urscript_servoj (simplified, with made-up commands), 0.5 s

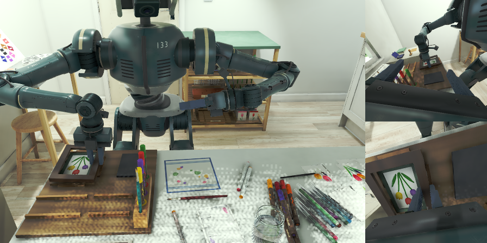R joints 78 47 -94 128 -102 89 -99, 322 -166 45, -6 -6 -100, -1 100 -6, 20. L joints 11 76 -19 131 150 -48 75, 313 129 236, 0 -99 -15, -89 7 -45, 110. Torso joints 308. Base. Camera 1084 92 601, -88 4 -48, 4 100 0
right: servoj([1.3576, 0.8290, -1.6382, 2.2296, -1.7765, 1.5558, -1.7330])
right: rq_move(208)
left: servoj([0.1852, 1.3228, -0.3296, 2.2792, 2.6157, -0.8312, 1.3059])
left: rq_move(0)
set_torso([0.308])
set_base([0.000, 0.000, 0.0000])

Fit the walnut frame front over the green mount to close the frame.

right: servoj([1.3356, 0.8855, -1.6454, 2.2860, -1.8461, 1.5063, -1.7287])
right: rq_move(255)
